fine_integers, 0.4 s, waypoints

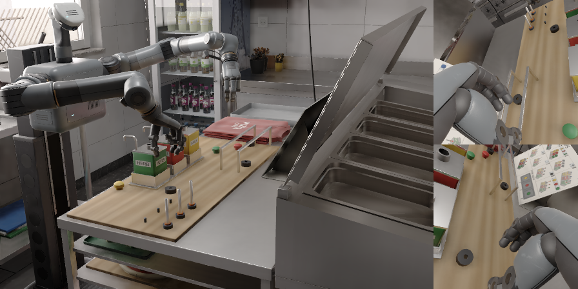R 629 -230 170, -2 -4 -100, 45 89 -5, 47, tips 17 14 123, 26 75 125, 6 80 125, -13 40 67. L 624 254 241, -1 0 -100, -57 82 0, 36, tips 17 -21 124, 26 -73 124, 6 -73 124, -13 -40 67. Base. Camera 1389 -1451 649, -41 86 -31, 90 43 -2
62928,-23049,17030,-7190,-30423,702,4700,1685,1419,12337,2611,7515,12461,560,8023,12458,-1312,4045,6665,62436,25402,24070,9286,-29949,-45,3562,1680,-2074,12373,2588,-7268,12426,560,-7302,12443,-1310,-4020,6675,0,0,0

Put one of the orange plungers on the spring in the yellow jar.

72713,-26352,13945,-8304,-30296,-149,3048,1677,2210,12339,2592,6817,12462,560,6918,12456,-1318,4019,6641,62429,25398,24072,9279,-29941,-39,3589,1691,-2084,12375,2589,-7306,12474,560,-7342,12461,-1315,-4036,6657,-1,0,0
